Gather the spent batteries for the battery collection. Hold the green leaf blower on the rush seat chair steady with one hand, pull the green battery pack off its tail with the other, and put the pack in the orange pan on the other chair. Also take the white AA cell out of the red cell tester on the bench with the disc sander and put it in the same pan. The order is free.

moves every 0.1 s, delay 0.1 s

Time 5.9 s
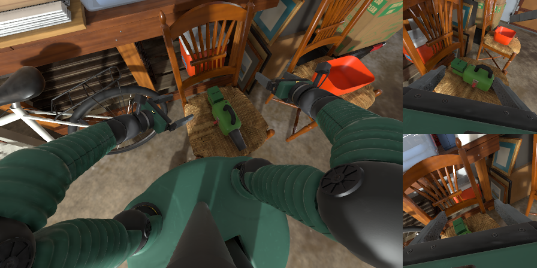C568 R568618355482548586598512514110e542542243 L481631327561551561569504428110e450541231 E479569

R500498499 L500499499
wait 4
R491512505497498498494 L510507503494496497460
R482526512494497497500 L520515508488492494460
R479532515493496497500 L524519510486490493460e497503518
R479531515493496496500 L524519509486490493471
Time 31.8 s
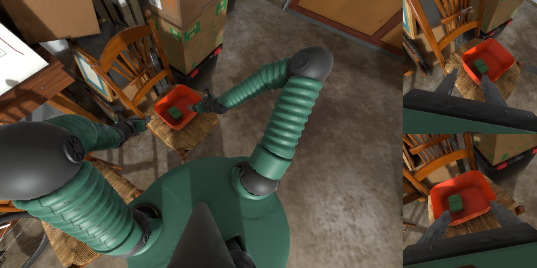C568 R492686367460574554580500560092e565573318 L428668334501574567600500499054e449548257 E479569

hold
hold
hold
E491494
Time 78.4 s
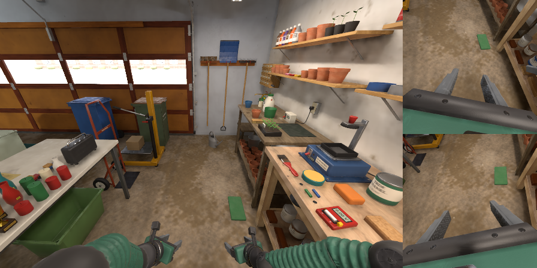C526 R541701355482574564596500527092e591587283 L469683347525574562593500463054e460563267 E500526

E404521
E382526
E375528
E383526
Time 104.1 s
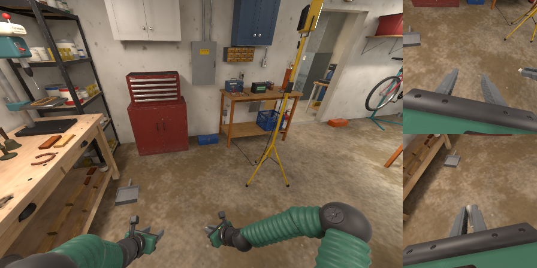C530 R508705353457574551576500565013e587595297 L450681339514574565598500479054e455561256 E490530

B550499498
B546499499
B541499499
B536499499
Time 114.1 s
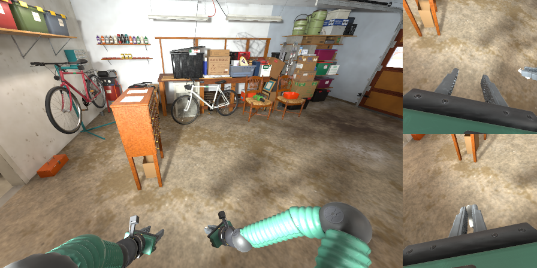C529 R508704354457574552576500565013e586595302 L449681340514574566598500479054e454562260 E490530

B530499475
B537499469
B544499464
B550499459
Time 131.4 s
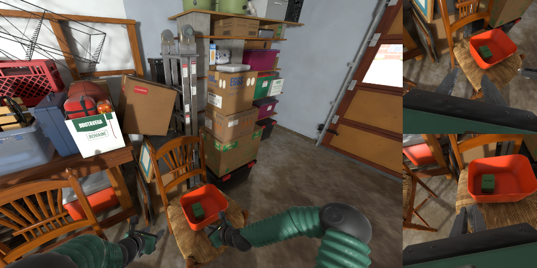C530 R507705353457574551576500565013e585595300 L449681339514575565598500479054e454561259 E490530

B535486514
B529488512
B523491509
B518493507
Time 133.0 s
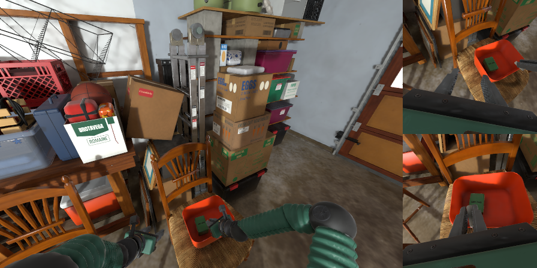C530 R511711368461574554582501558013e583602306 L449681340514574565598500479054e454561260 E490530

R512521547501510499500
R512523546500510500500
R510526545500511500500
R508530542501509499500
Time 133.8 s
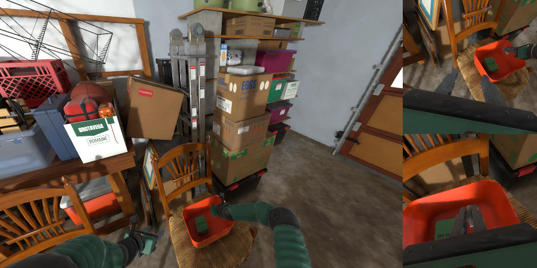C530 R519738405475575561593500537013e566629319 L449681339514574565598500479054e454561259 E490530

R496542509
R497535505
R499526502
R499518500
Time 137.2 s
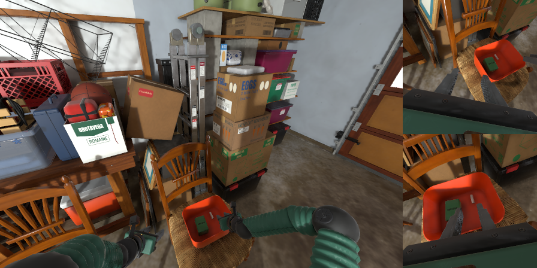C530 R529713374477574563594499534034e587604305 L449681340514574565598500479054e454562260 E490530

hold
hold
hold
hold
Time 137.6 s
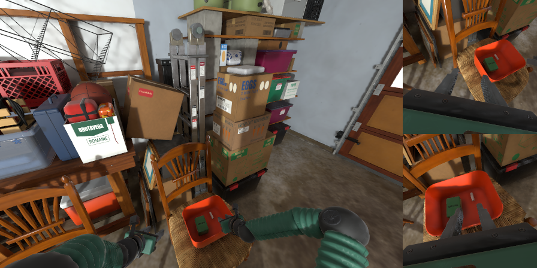C530 R530712372477574563594500535034e589602302 L449681340514574565598500479054e454562260 E490530

hold
hold
hold
hold
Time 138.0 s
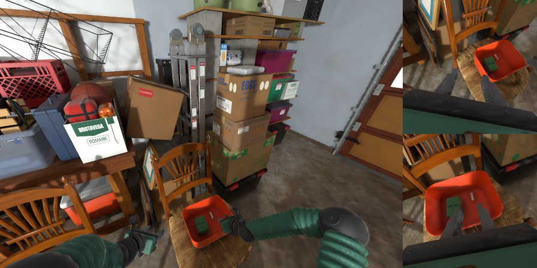C530 R530712372477574563594500535034e589602302 L449681340514574565598500479054e454562260 E490530

hold
hold
hold
hold
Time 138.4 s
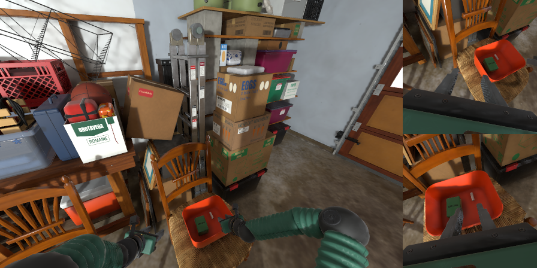C530 R530712372477574563594500535034e589602302 L449681340514574565598500479054e454562260 E490530

done
